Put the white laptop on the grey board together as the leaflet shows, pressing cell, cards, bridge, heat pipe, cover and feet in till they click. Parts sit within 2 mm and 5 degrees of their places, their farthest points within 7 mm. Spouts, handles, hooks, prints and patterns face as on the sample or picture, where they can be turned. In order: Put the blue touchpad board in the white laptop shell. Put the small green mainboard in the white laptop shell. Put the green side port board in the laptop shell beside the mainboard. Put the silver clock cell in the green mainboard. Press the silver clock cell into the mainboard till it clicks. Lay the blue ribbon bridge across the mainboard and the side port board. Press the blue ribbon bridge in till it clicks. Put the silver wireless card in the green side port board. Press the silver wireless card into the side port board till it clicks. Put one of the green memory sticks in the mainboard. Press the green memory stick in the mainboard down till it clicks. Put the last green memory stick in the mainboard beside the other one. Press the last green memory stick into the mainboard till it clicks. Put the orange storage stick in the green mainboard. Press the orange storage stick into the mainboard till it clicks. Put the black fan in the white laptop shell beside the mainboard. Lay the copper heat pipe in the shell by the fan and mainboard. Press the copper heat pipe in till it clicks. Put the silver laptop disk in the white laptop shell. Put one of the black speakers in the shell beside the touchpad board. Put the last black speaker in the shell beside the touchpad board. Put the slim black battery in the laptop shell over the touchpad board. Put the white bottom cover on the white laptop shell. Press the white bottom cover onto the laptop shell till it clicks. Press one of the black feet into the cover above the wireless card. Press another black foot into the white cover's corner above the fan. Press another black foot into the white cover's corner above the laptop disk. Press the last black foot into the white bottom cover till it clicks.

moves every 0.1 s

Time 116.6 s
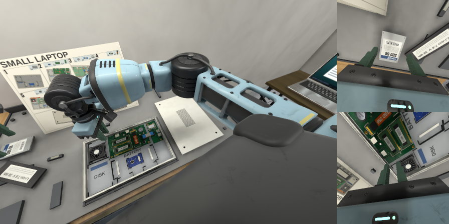C550 R440602309500600500499500400018e516544325 L351600298500600499544500410080e381542228 E468550

R531500546500542500500
R531500547500542500500
R531500547500542500500
R531501547500542500500
R531500546500542500500
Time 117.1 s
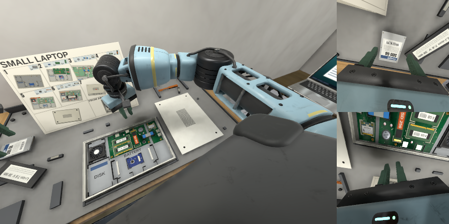C550 R457602335500600499428500430018e534544334 L351600298500600499544500410080e381542228 E468550

R531500546501542500500
R531500546501542500500e526496506
R530501546500542500500
R530500547500542500500
R531501546500542500500
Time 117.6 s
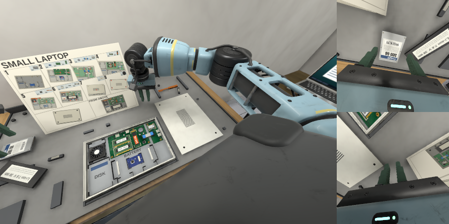C550 R473603361500600499400500503018e547544337 L351601298500600499544500410080e381542228 E468550

R531500546500542500500
R530500546500541500500
R529500545500541500500
R529500544501540500500
R525503538501534500500
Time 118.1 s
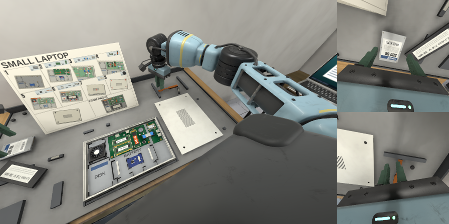C550 R490603386499600499431500572018e550545337 L351601298500600499544500410080e381542228 E468550

R520506530500527500500
R511509517500516500500
R505509508501507500500
R501506503
hold
